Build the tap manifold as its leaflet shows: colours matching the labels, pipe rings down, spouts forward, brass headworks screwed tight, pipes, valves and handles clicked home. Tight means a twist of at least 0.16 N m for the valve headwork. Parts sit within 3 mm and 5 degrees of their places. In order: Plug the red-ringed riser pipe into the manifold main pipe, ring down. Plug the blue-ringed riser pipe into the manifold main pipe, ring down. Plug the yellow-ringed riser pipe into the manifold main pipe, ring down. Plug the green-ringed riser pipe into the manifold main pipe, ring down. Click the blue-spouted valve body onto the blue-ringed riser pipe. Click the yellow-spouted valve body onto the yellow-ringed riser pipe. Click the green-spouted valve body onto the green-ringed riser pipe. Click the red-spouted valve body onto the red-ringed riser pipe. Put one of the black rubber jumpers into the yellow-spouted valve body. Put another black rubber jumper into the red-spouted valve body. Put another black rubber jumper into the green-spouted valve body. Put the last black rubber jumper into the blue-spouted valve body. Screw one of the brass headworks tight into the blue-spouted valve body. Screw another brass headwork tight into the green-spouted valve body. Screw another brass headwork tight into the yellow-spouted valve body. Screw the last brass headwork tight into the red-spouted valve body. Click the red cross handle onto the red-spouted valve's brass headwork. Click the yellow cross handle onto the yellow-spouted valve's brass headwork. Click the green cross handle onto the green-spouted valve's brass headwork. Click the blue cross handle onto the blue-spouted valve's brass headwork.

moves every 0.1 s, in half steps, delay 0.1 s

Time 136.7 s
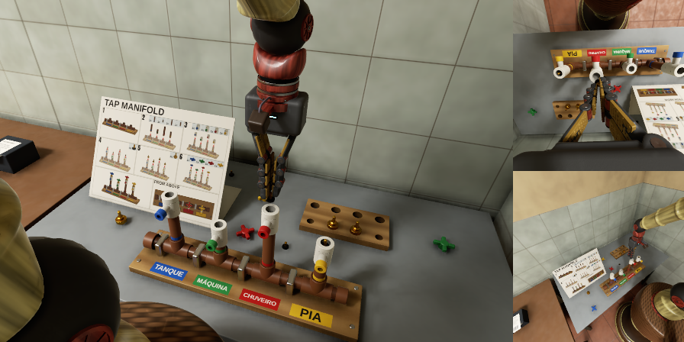C534 R507590372500600500405500531004e465456300

hold
hold
hold
hold
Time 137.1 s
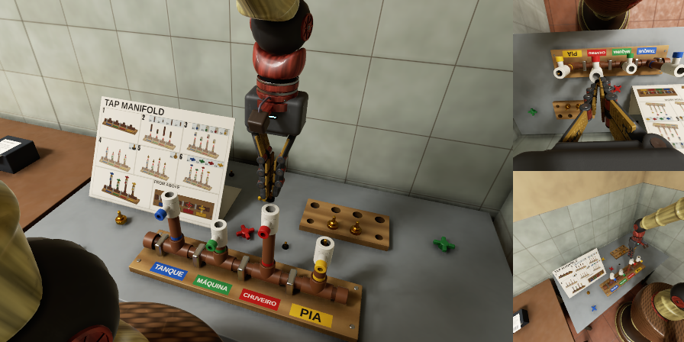C534 R507590372500600500405500531004e465456300

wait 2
R500500494
R501502490
R501502487
R499502486
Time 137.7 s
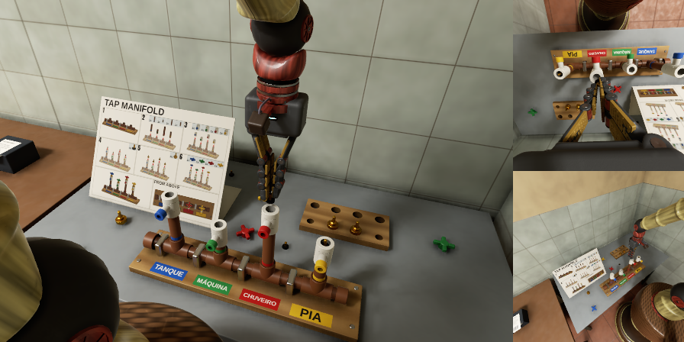C534 R507590371500600500405500531004e465456300

R500504489
R498506493
R498508496
R500508497
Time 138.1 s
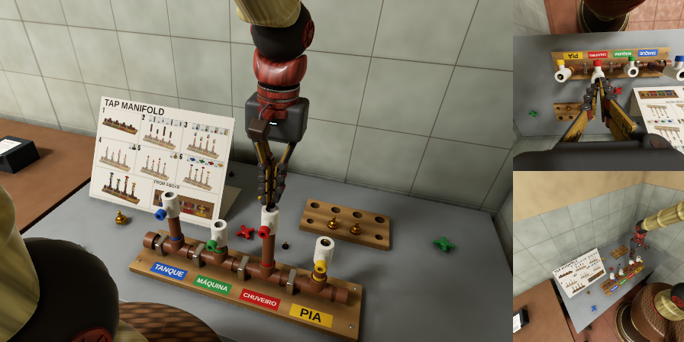C534 R507592369500600500405500531004e465457300

R500508497
R500508497
R498510496
R499510499
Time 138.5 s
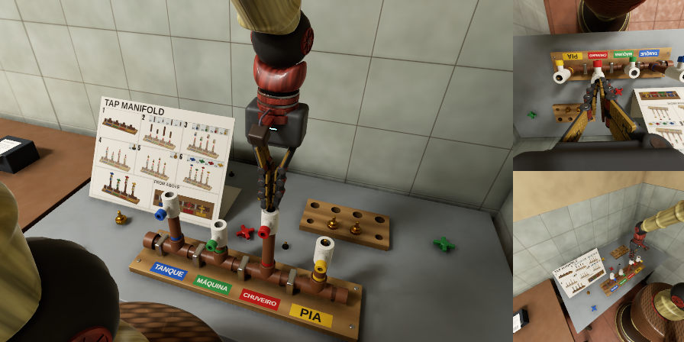C534 R507594369500600500405500531004e466457301

R499508499
hold
hold
hold
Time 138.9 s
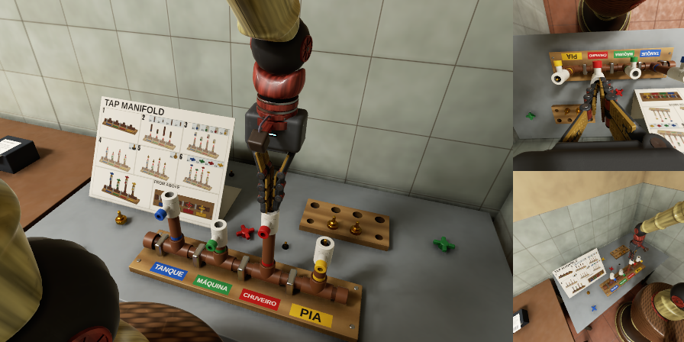C534 R507596369500600500405500531004e466458302

R500498497500500500517
hold
hold
hold
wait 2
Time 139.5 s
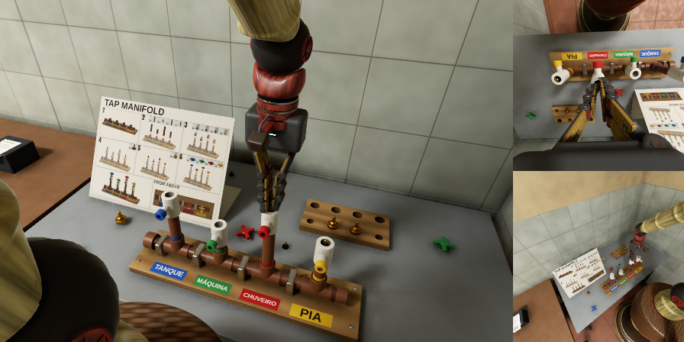C534 R507596369500600500405500531012e466458302

hold
hold
hold
hold
R497494497
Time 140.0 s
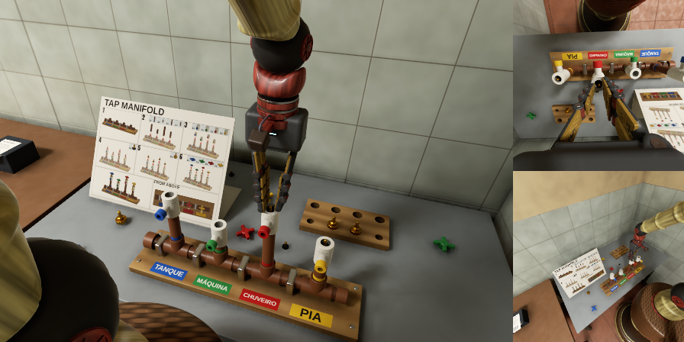C534 R507596369500600500405500531021e466458302

R499488499
R500474500
R503464503500502500500
R511470524500504500500
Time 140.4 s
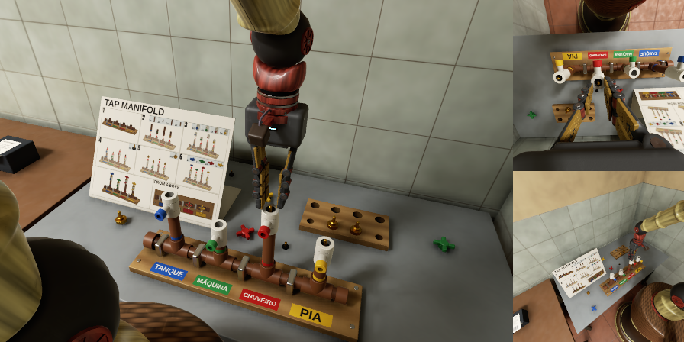C534 R507591369500600500405500531023e465457300

R520492543500508500500
R526526557500510500500
R526556557500514500500
R525578553500516500500
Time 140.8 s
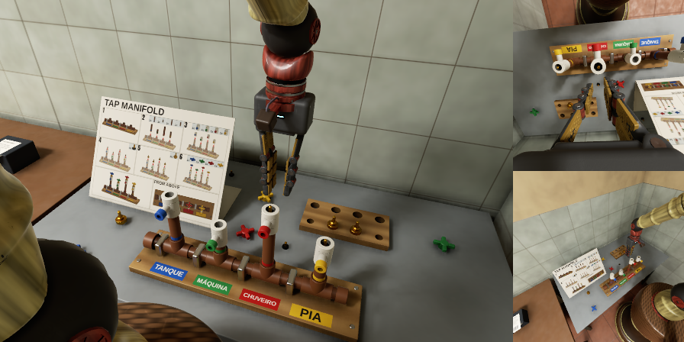C534 R512596380500600499408500538023e471460311

R523586551501516499500
R522590547503516500500
R520592546504516498500
R517596540503516497500
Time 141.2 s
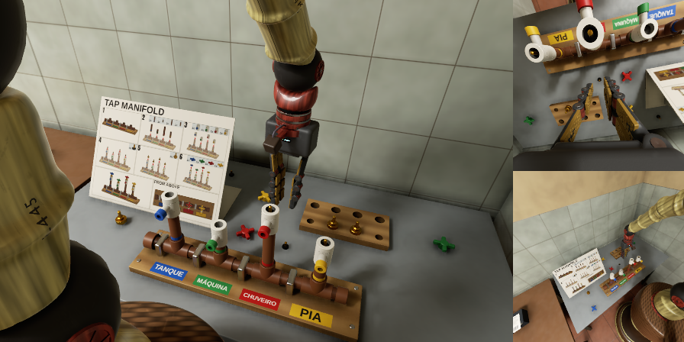C534 R517615391499600499413500549023e481470329

R516598536501516499500
R511596526501514499500
R508590518504510498500
R503572508504506498500
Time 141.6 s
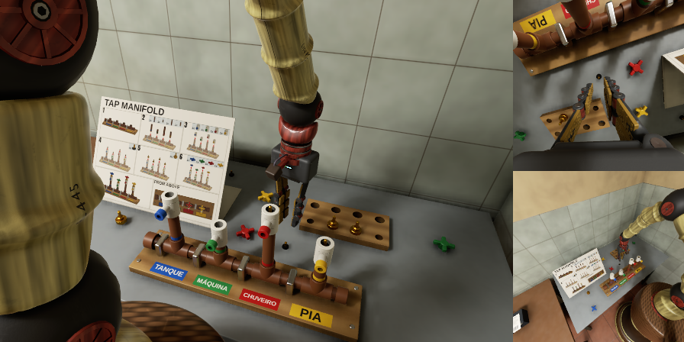C534 R520635398500600499418500557023e489482343

R500554500
R499530499
R497516497
hold
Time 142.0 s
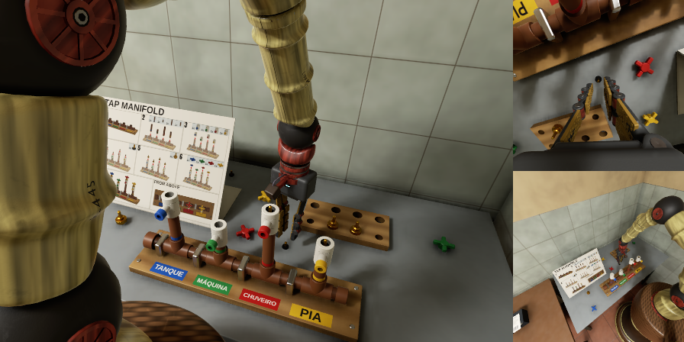C534 R520644398500600500418500558023e491488347

R499498499
hold
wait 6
R499502499
R500510497
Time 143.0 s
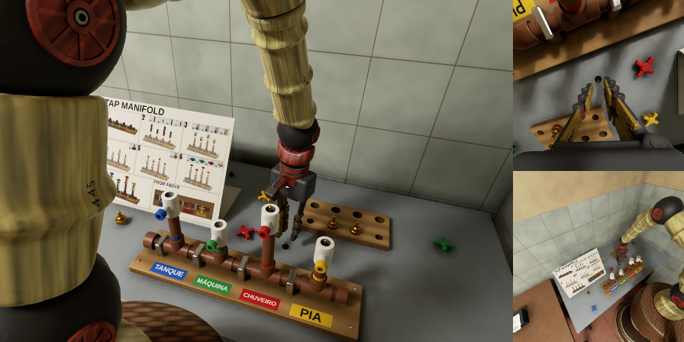C534 R520644398500600500418500558023e491488347

R498522496
R500526497
R499522499
R499512499
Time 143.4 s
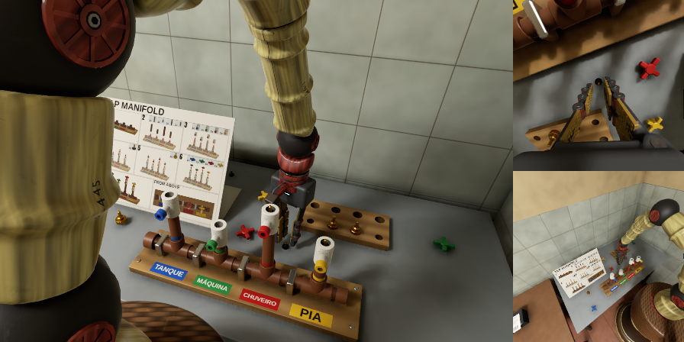C534 R520649398500600500418500558023e493491349

R497504497
hold
hold
R497496497500500500477
hold
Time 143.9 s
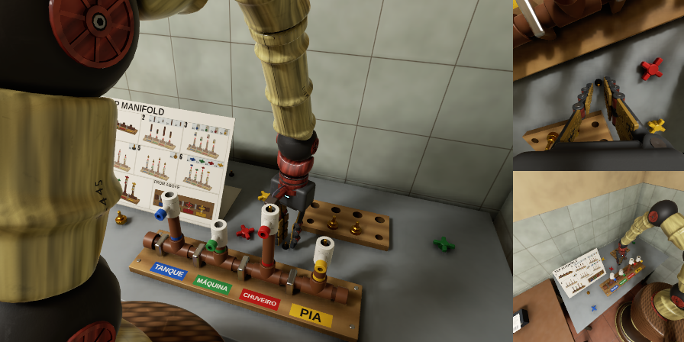C534 R520650398500600500418500558023e493492349

hold
hold
hold
hold
hold
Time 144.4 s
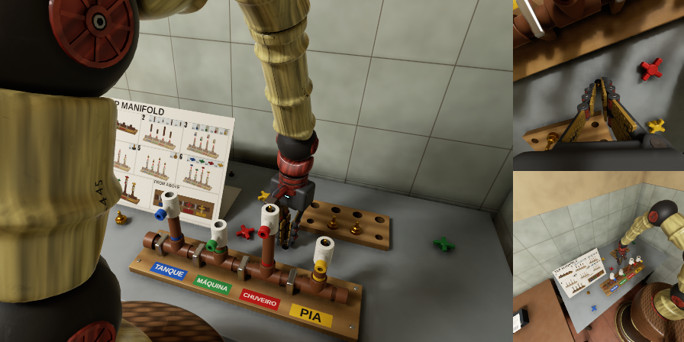C534 R520650398500600500418500558005e493492349

hold
hold
hold
hold
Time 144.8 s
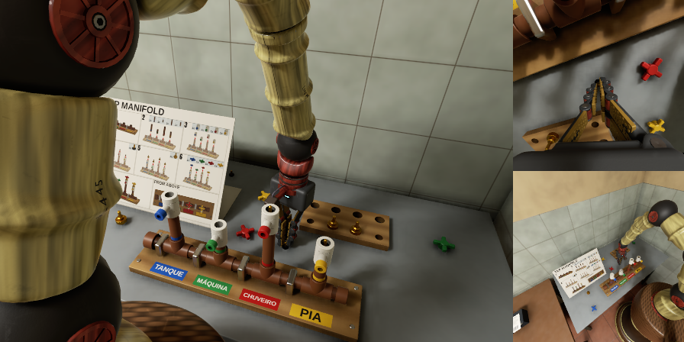C534 R520650398500600500418500558004e493492349

hold
R500492497
R499484499
R497468497
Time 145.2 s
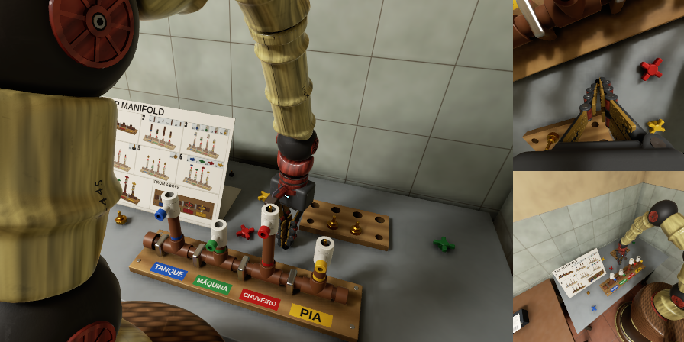C534 R520650398500600500418500558004e493491349

R494450497
R491424495500498500500
R484410491500496500500
R467406483499494501500
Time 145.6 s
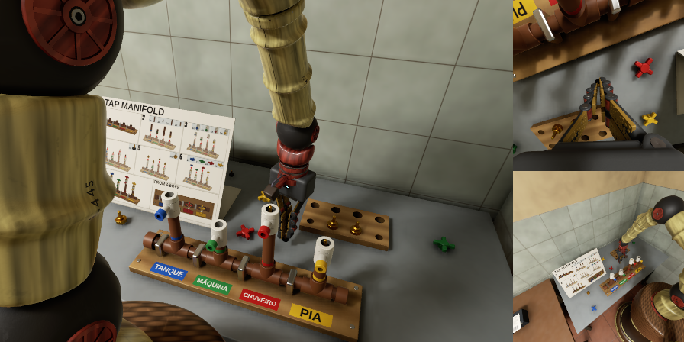C534 R519638397500600501418500557004e488482342

R449410475499494501500
R435418470497494500500
R424428465497494500500
R416436461499494501500
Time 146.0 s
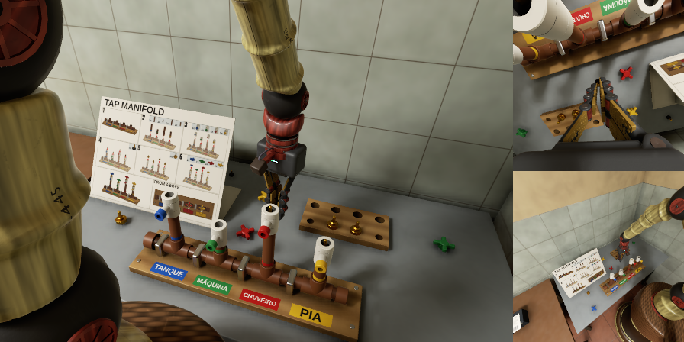C534 R508621392501600500416500554004e477470330

R415440460
R418446460499496501500
R422452464499494501500
R431462469
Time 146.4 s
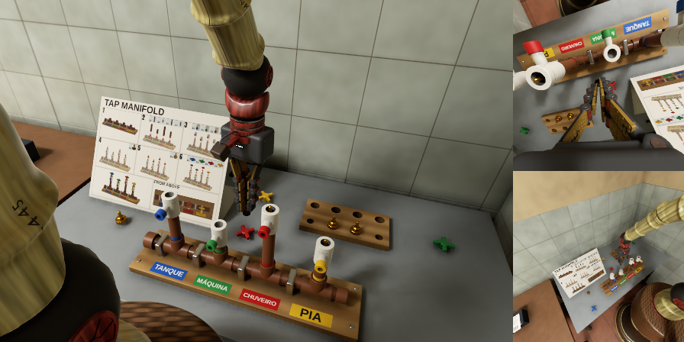C534 R491610385501600501414501551004e466462316

R444474473
R465494482
R487512491
R497516497
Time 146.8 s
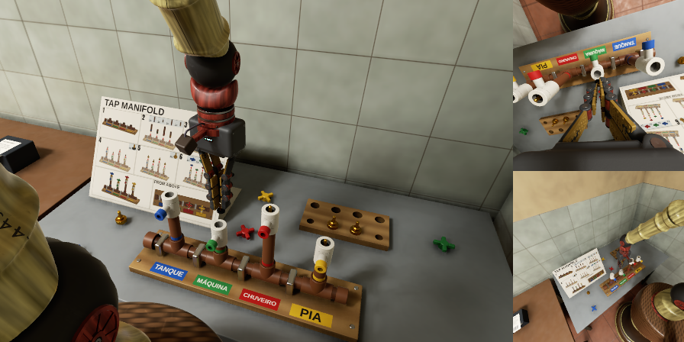C534 R481606380501600500413501550004e463461312

R501510499
hold
hold
R500498497
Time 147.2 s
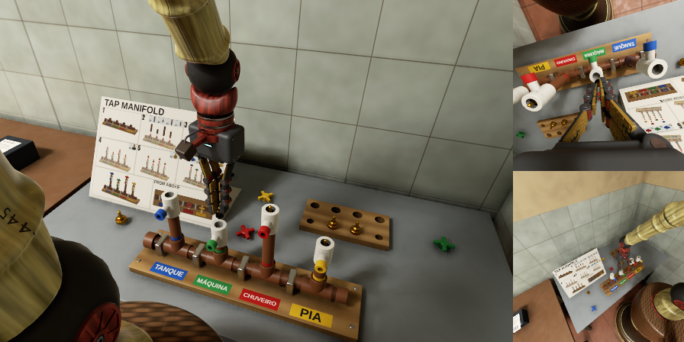C534 R481608380500600500413500550004e463461313

hold
hold
hold
hold
